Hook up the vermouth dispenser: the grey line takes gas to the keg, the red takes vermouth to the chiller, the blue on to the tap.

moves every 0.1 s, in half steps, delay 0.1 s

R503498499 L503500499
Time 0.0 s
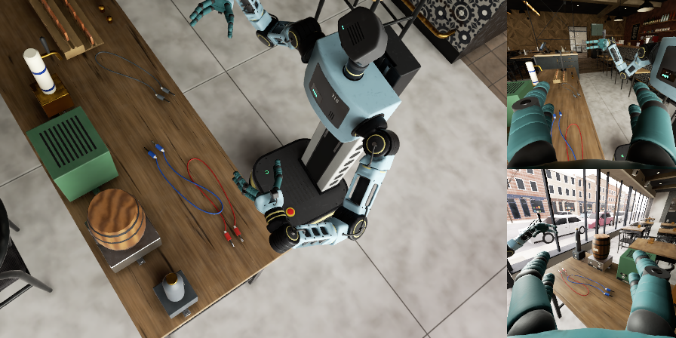C565 R496805515472507404404499528112t519434631i519566631m481566631r481434631e556863562 L535816389465507594594502535112t519566631i519434631m481434631r481566631e616851363

hold
R507496492497496496500
R510492478493488487500
R516486463489480478500 L502498501
R522480448484472466500e484484509
R529476436482464454500e482480513
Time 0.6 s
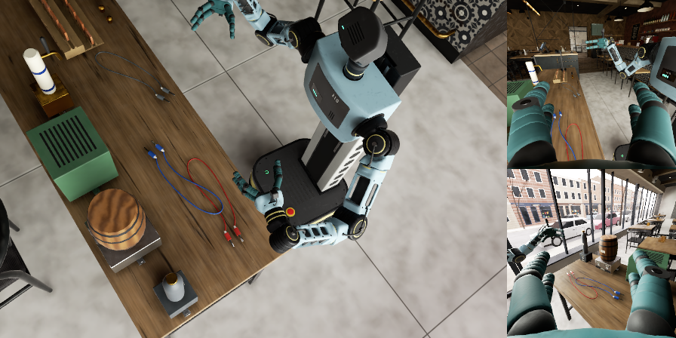C565 R498803510481505402402509520112t519434631i519566631m481566631r481434631e554863562 L535816389465507594594502535112t519566631i519434631m481434631r481566631e616851363

R533474427481456439500e476474514
R539472421481448423500e472470514
R538472418483444406500e470466513
R536474419489440389500e469462515
R527480419496438372500e467458514
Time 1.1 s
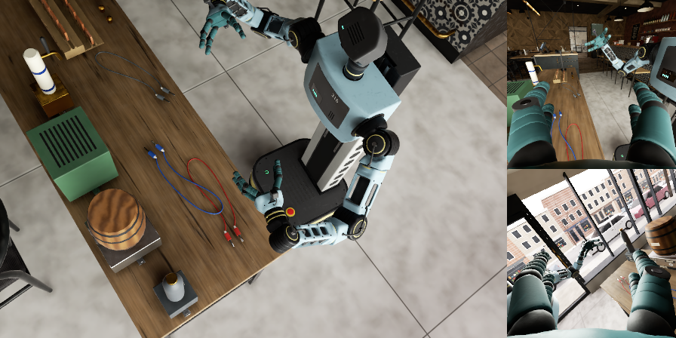C565 R506797493517491402422560481112t519434631i519566631m481566631r481434631e549857565 L535816389465507594594502535112t519566631i519434631m481434631r481566631e616851363

R512490420505436354500e468454517
R491504422515436337500e468448517
R464524425526440320500e471444519
R435556427536446307500e475440520
R409596434541454294500e479436521
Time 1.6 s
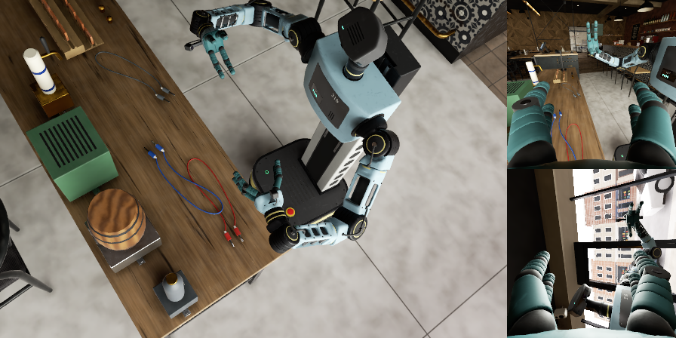C565 R505797476534462414539589476112t519434631i519566631m481566631r481434631e542846569 L535816389465507594594502535112t519566631i519434631m481434631r481566631e616851363

R388644447545466283500e485432524
R372696475545482274500e489428524
R364742514543506274500e494426524
R358742545543544311500e496426520
R369702560559572382500e493434512
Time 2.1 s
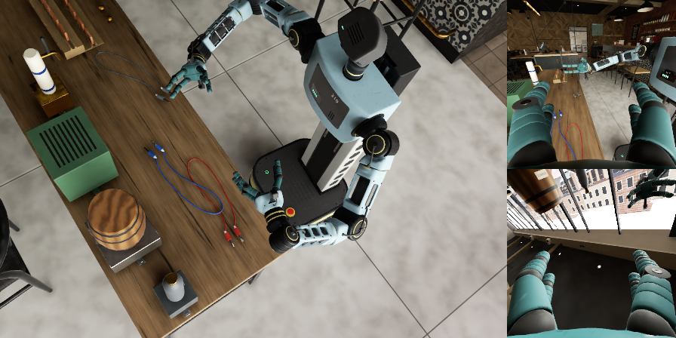C565 R477835469482472406587451498112t519434631i519566631m481566631r481434631e538831574 L535816389465507594594502535112t519566631i519434631m481434631r481566631e616851363

R396654564581572440500e495444509
R434622566596554471500e497454510
R470596570605530483500
R501572573604510486500
R522554567588500469500
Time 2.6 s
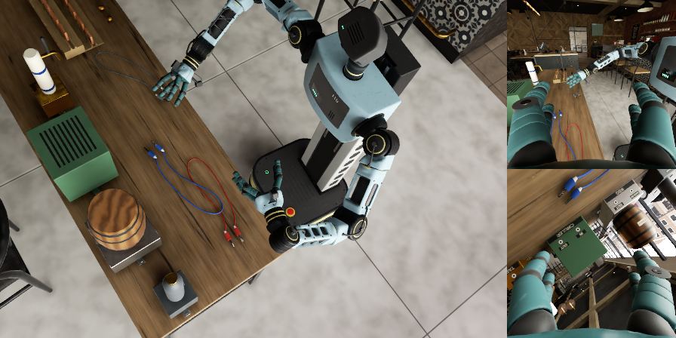C565 R457868484443541429548445431112t519434631i519566631m481566631r481434631e538819576 L535816389465507594594502535112t519566631i519434631m481434631r481566631e616850363

R528538552551514437500
R536520527512536404500
R548500499486550385500
R568480480478548378500
R591470480481538377500
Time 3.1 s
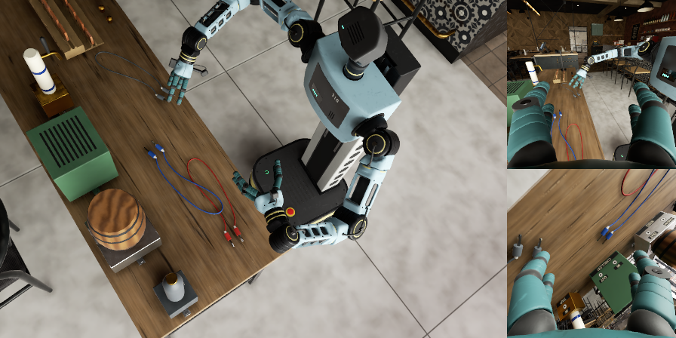C565 R466875492473581448501446416112t519434631i519566631m481566631r481434631e536820574 L535816389465507594594502535112t519566631i519434631m481434631r481566631e616850363

R613478498491528381500
R624488523502520385500
R622494540511516394500
R607490546515512408500e501494503
R586484543515508424500e501492503
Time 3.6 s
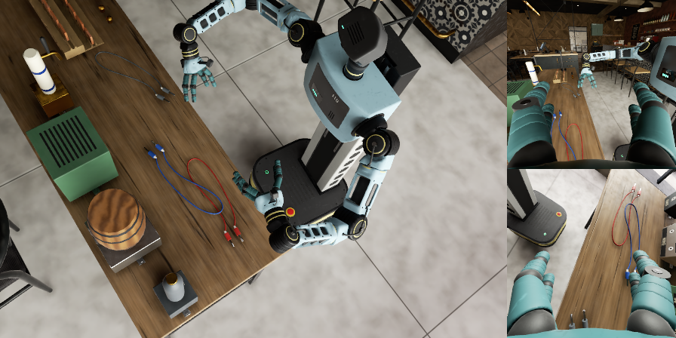C565 R491872494533577445442470424112t519434631i519566631m481566631r481434631e533824572 L535816389465507594594502535112t519566631i519434631m481434631r481566631e616850363

R566480537512504441500e501492503
R547482526508502456500
R530486516507500472500
R517492507
hold
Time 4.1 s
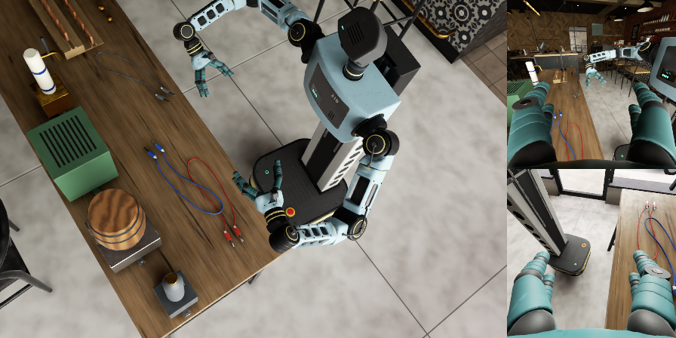C565 R503868501557564449434499425112t519434631i519566631m481566631r481434631e534821573 L535816389465507594594502535112t519566631i519434631m481434631r481566631e616851363

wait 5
R504498500
hold
hold
hold
hold
B503495501
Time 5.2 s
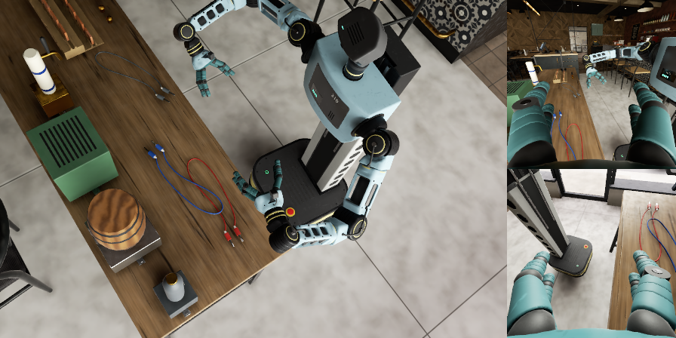C565 R504868501558563449434500425112t519434631i519566631m481566631r481434631e534821573 L535816389465507594594502535112t519566631i519434631m481434631r481566631e616851363

B508485504
B513473508
L493500508 B518463511
B523455513
B527448514
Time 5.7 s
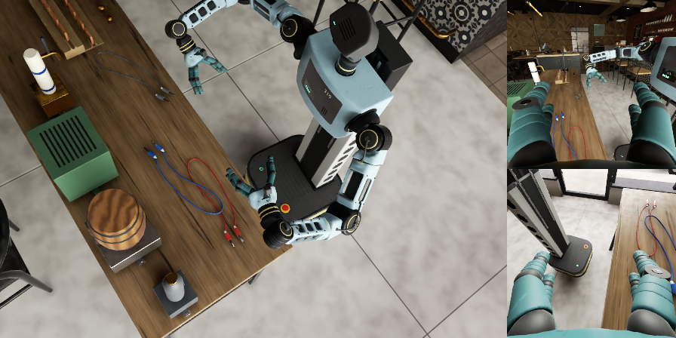C565 R495868504559563450436500423112t519434631i519566631m481566631r481434631e522822577 L528816393463507593593502537112t519566631i519434631m481434631r481566631e609851369

B529444515
B529443516
R502498501 B529444516
B527448515
B524454513
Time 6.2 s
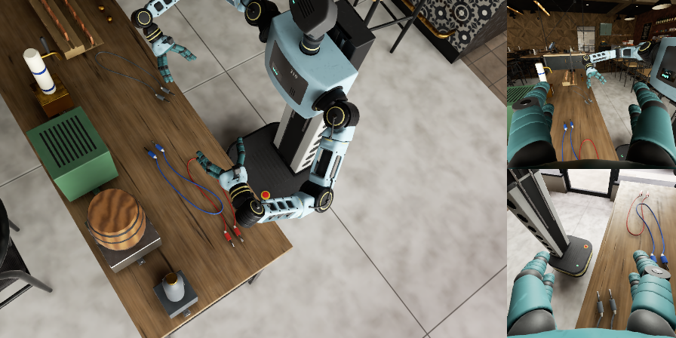C565 R465868516562563454440500420112t519434631i519566631m481566631r481434631e489822590 L505816407458507591591502542112t519566631i519434631m481434631r481566631e587851387

B519462511
B514472508
B508483505
hold
hold
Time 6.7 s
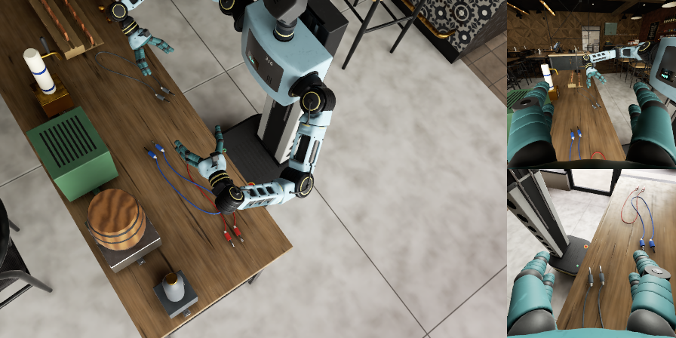C565 R446868521564563456443500418112t519434631i519566631m481566631r481434631e468821596 L490816414455507589589502545112t519566631i519434631m481434631r481566631e574851397

hold
hold
hold
hold
hold
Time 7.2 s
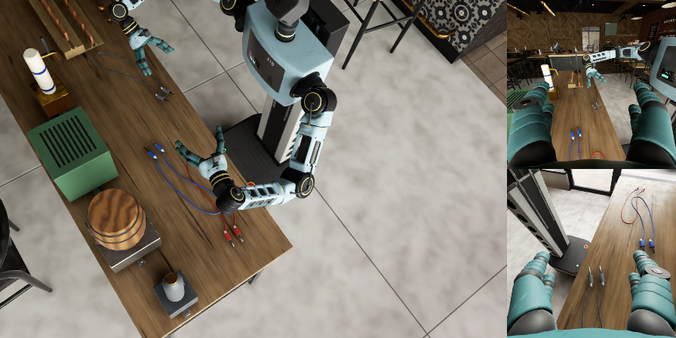C565 R447868521564563456443500418112t519434631i519566631m481566631r481434631e468822596 L491816414455507589589502545112t519566631i519434631m481434631r481566631e574851397

hold
hold
hold
hold
R503506499t500508500i500492500m500492500r500508500
R504514500t500512500i500488500m500488500r500512500
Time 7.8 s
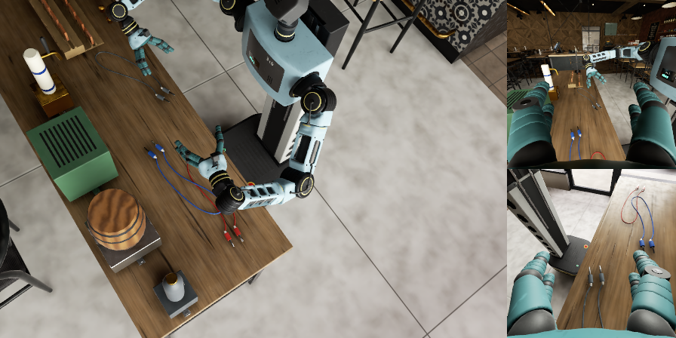C565 R447868521564563456443500418112t519434631i519566631m481566631r481434631e468821596 L491816414455507589589502545112t519566631i519434631m481434631r481566631e574851397

R507524499t500511500i500488500m500488500r500512500
R507532499t500511500i500489500m500489500r500511500
R507540499t500511500i500489500m500489500r500511500
R507542499t500511500i500489500m500489500r500511500
R507542499500498500500t500511500i500489500m500489500r500511500
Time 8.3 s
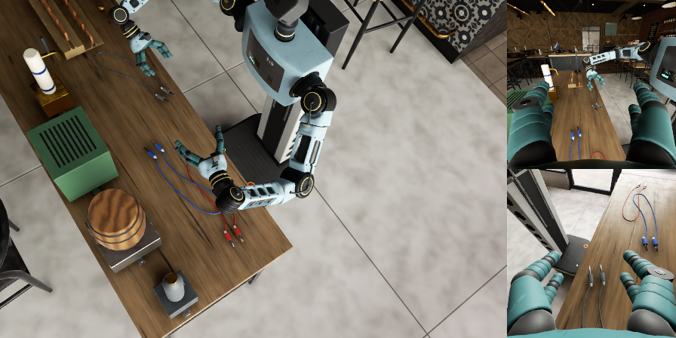C565 R447874521564563456443500418083t519451631i519550631m481550631r481450632e468823596 L491816414455507589589502545112t519566631i519434631m481434631r481566631e574851397

R507542499500494500500t500511500i500489500m500489500r500511500
R507542499500494500500t500511500i500489500m500489500r500511500
R507542499499492502500t500512500i500489500m500489500r500511500
R507542499499494502500t500512500i500488500m500488500r500511500
R507542499501492503500t500511500i500488500m500488500r500512500
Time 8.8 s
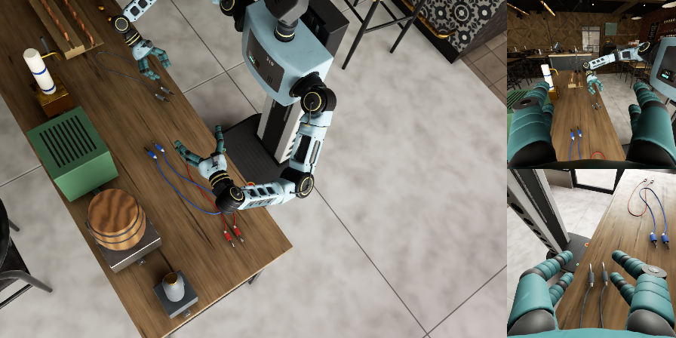C565 R448883521566563458446500416051t519468631i519535632m481535632r481465632e467828593 L491816414455507589589502545112t519566631i519434631m481434631r481566631e574851397

R507542499502494501500t500506500i500493500m500493500r500507500
R505542498500494500500t500504499i500494499m500494499r500506499
R504542500500496500500t500504499i500495499m500495499r500505499
R504542500499496502500t500508497i500488496m500488496r500512496
R504538500t500503499i500495499m500495499r500505499
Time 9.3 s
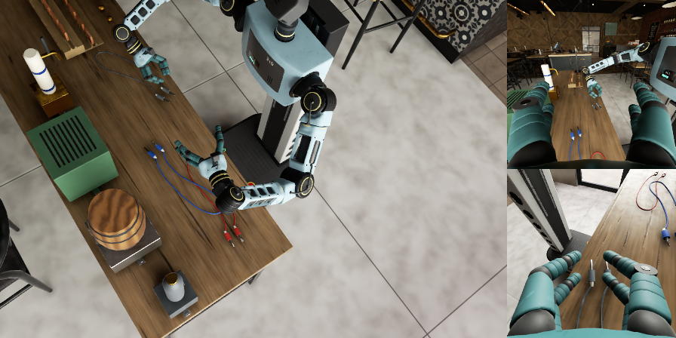C565 R449893520568562461450500413028t519479631i519523631m481523631r481477631e466833590 L491816414455507589589502545112t519566631i519434631m481434631r481566631e574851397

R504532500t500498501i500501501m500501501r500500501
R502524501i500504502m500504502
R502516501r500497501
hold
Rt500499500
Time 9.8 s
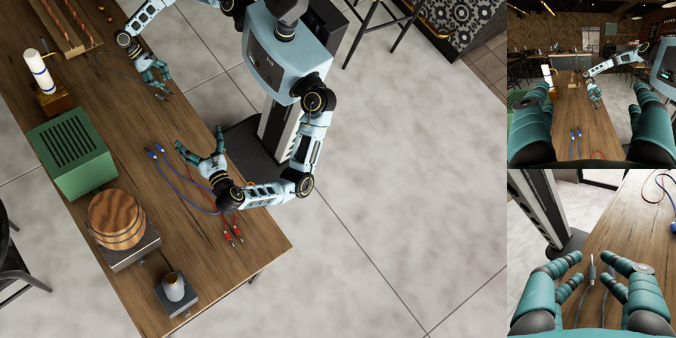C565 R450900521568563462451500413024t519480631i519520631m481520631r481480631e466836588 L491816414455507589589502545112t519566631i519434631m481434631r481566631e574851397

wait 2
R503502499
R505504498
R506508497501498498500
R509510496
R509510496
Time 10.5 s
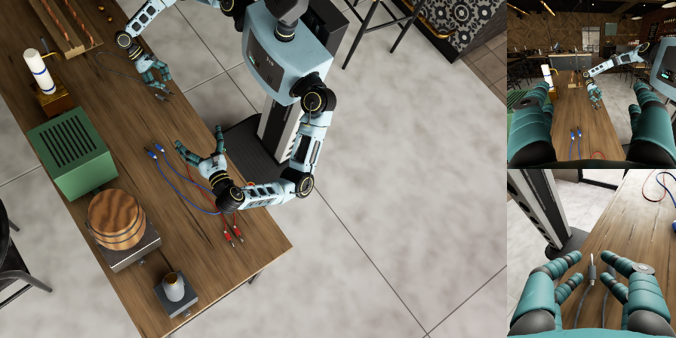C565 R450901520568563462452500413026t519479631i519521631m481521631r481479631e466837588 L491816414455507589589502545112t519566631i519434631m481434631r481566631e574851397

R509510496
R506512497
R504514497
R503514499
R503512499
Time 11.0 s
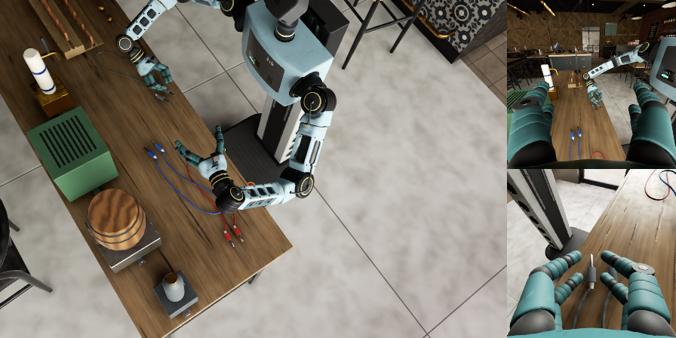C565 R451904519569563463452500412026t519479631i519521631m481521631r481479631e466839587 L491816414455507589589502545112t519566631i519434631m481434631r481566631e574851397

R504512500
R504512500
R503512502
R502512501
R502512501
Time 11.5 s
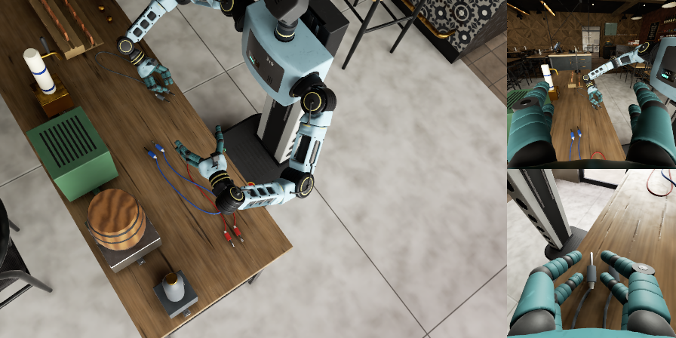C565 R452907519569562463452500412026t519479631i519521631m481521631r481479631e466840586 L491816414455507589589502545112t519566631i519434631m481434631r481566631e574851397

R503512499
R503510499
R502510501
R502510501
R502510501
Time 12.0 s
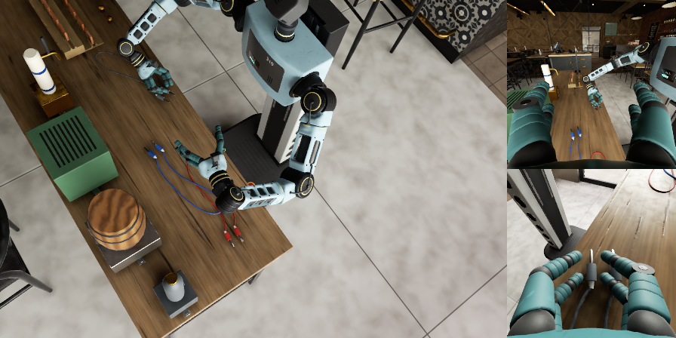C565 R452910519569562463452500412026t519479631i519521631m481521631r481479631e466842585 L491816414455507589589502545112t519566631i519434631m481434631r481566631e574851397

R502510501
R502498501
hold
Rm500501500
hold
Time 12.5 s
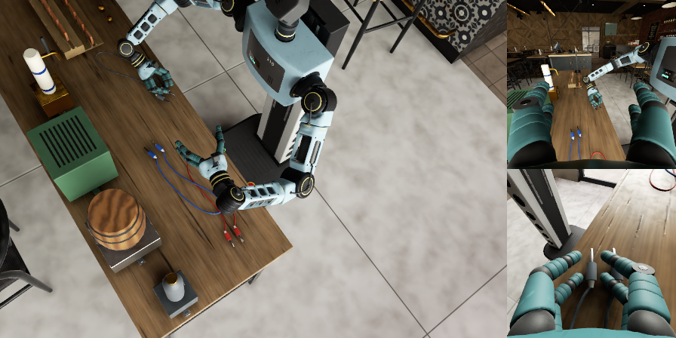C565 R452911519568563463452500412026t519479631i519521631m481521631r481479631e466842584 L491816414455507589589502545112t519566631i519434631m481434631r481566631e574851397

hold
hold
hold
R502500501t500505500i500495500m500495500r500504500
hold
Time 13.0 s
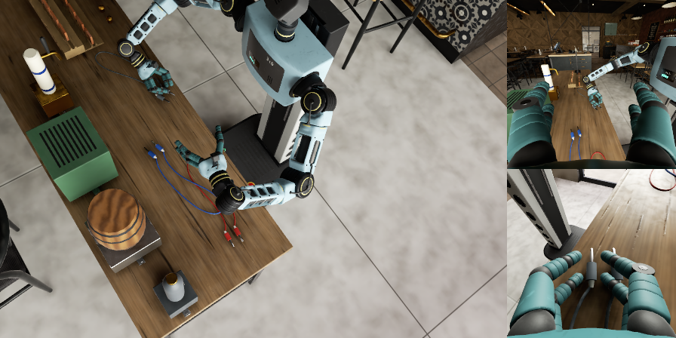C565 R452911519569563463452500412025t519479631i519521631m481521631r481479631e466842584 L491816414455507589589502545112t519566631i519434631m481434631r481566631e574851397

Rt500505500i500494500r500504500
Rt500505500i500494500m500495500r500504500
Rt500505500i500495500m500495500r500504500
Rt500505500i500494500m500495500r500504500
Rt500505500i500494500m500495500r500502500
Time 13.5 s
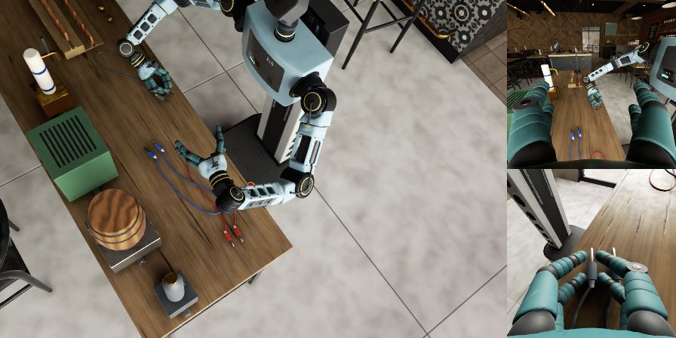C565 R451911519568563463452500412009t519487631i519512631m481516631r481485631e466842584 L491816414455507589589502545112t519566631i519434631m481434631r481566631e574851397

Rt500505500i500494500m500499500r500499500
Rt500505500i500494500
Rt500502500i500499500m500497499r500502500
Rt500507496i500488494m500485494r500514495
Rt500517490i500474483m500470484r500529485
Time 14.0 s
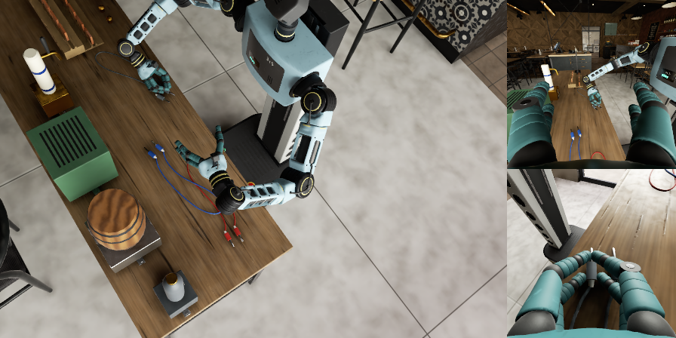C565 R451911519568563463452500412000t519493631i519507632m481515632r481484631e466842584 L491816414455507589589502545112t519566631i519434631m481434631r481566631e574851397

Rt500520487i500470478m500466479r500533480
Rt500513493i500479487m500475487r500524488
Rt500505497i500489493m500484493r500515494
Rt500498500i500499498m500494498r500505498
R500496500t500498500i500500499m500495498r500504498
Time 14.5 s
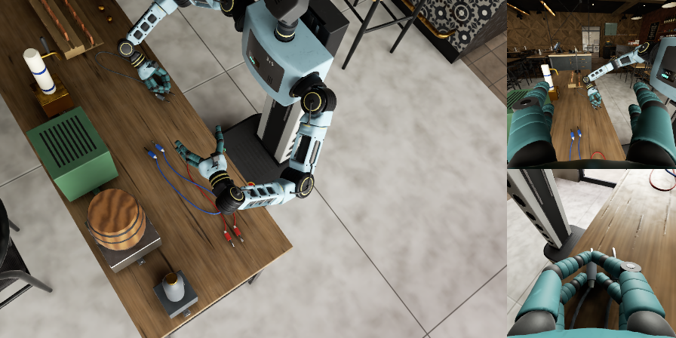C565 R452911519568563463452500412000t519494630i519505630m481513631r481486631e466842584 L491816414455507589589502545112t519566631i519434631m481434631r481566631e574851397

R499480497t500497501i500502500m500495499r500505499
R495458493t500496501i500504501m500496500
R485434482502508501500t500496501i500506501r500505500
R474424469500516500500
R467434464500528500500i500503501r500506500
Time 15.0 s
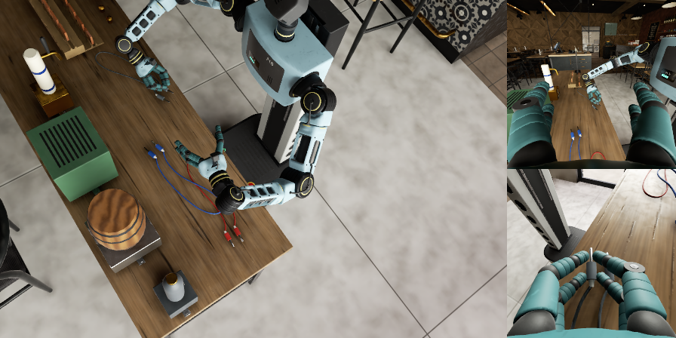C565 R449903517567563462450501413005t519489631i519510631m481515632r481485632e466840586 L491816414455507589589502545112t519566631i519434631m481434631r481566631e574851397

R467452464498538499500m500494498r500507498
R473468471500542500500t500501500i500499500m500493498r500508498
R475478475500544500500i500499500m500492497r500508497
R477482476500546500500m500491497r500509497
R477486476498546499500t500501500i500499500
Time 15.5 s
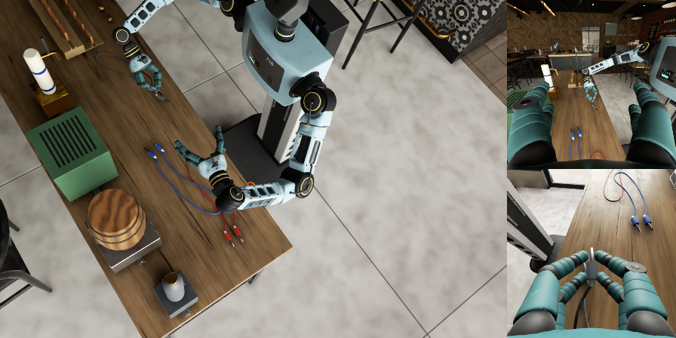C565 R442894510553563444427501431006t519489631i519511631m481515632r481486633e466835589 L491816414455507589589502545112t519566631i519434631m481434631r481566631e574851397

R477488476497546501500m500490496r500510496
R477488476499546502500m500489496r500511496
R477488476499546502500m500488496
R477490476500546500500r500512495
R478492474500546500500m500487495r500513495
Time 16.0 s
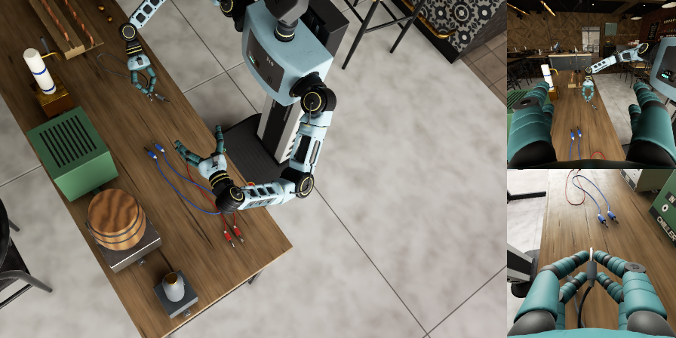C565 R436891504531563429408500461005t519490631i519511631m481514632r481486632e469830594 L491816414455507589589502545112t519566631i519434631m481434631r481566631e574851397

R476492473500546500500m500486495
R476492473499546502500r500514494
R476494473499544502500m500485494
R475494475499544502500m500484494r500515494
R475494475500546500500m500483493
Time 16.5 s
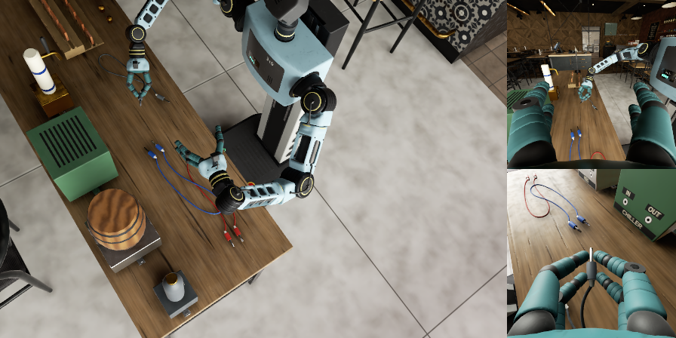C565 R429890497505563423400501494005t519490631i519511631m481514632r481487632e470827597 L491816414455507589589502545112t519566631i519434631m481434631r481566631e574851397

R475494475500546500500r500516493
R476494473499546502500m500482492
R478494474499544502500r500517493
R481494473499544502500m500481491
R481494473500544500500m500480491r500518492
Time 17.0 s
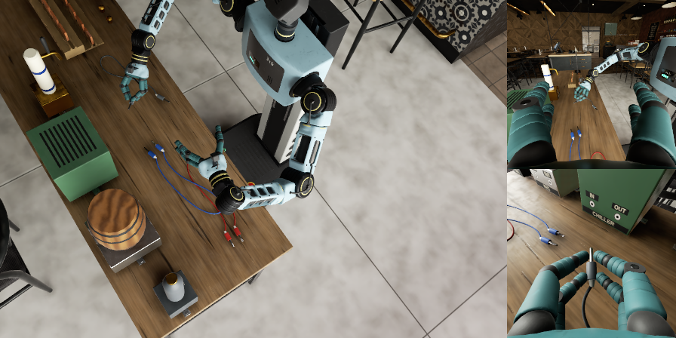C565 R423889492479564426404501528005t519490631i519511631m481514632r481487632e469827596 L491816414455507589589502545112t519566631i519434631m481434631r481566631e574851397

R478494474499546502500e491530479
R477496476501548503500m500479490r500519491
R477496476501548503500
R478496478501548503500m500478490r500520491
R478496481499546502500m500478489
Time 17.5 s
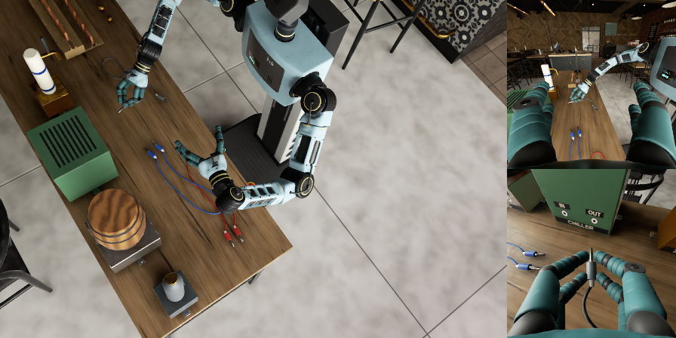C565 R417889486455564437419501559005t519490631i519511631m481514632r481487632e467833591 L491816414455507589589502545112t519566631i519434631m481434631r481566631e574851397

R482496483499546502500m500477489r500521490
R484496484501546503500
R485498482501546503500m500476488r500522490
R485498482501546503500r500522489
R485498485502542501500m500475487r500523489
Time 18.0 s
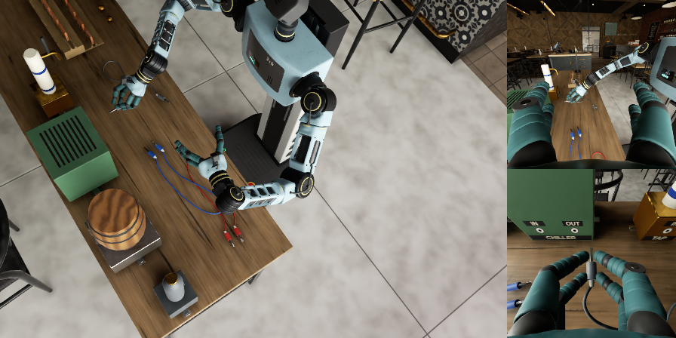C565 R412888483436563456443501582005t519490631i519511631m481514632r481487632e467846582 L491816414455507589589502545112t519566631i519434631m481434631r481566631e574851397

R489498487502536501500
R491498491502528501500m500474487r500524488
R495498493500520500500
Rm500473486r500525488
Rr500525487
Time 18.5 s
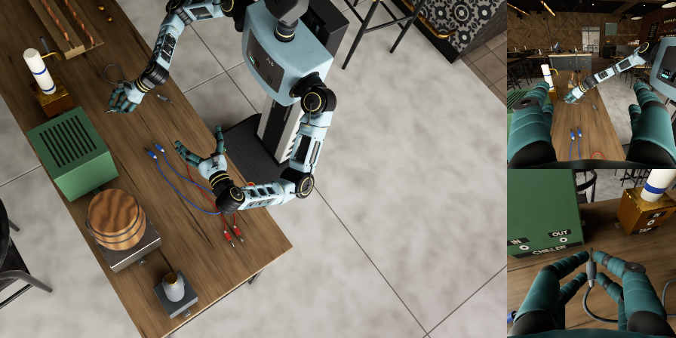C565 R410888480428564472464501593005t519490631i519511631m481513632r481487632e467854571 L491816414455507589589502545112t519566631i519434631m481434631r481566631e574851397

Rm500472485r500526487
hold
Rr500527486
Rm500471484
B500504501
Rm500470483r500528485 B500510503
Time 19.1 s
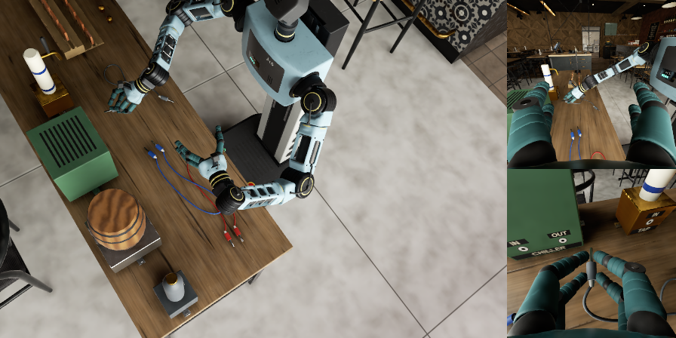C565 R410888480428564472464500593005t519490631i519511631m481513632r481487632e467854570 L491816414455507589589502545112t519566631i519434631m481434631r481566631e574851397

B500518505
Rm500469483r500529485 B500526506
Rm500469482r500529484 B501533508
Rm500468482r500530484 B501539510
B500545512
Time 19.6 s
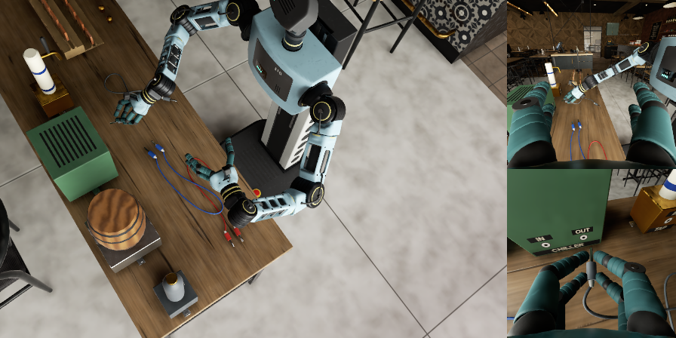C565 R418888466429564471462500593005t519490631i519511631m481513632r481487632e472854559 L500816402453507588588502547112t519566631i519434631m481434631r481566631e582851388

Rm500468481r500530483 B500551513
Rm500467481r500531483 B500556515
Rm500467480r500531482 B500560516
Rr500532482 B500564517
Rm500466480 B501567517
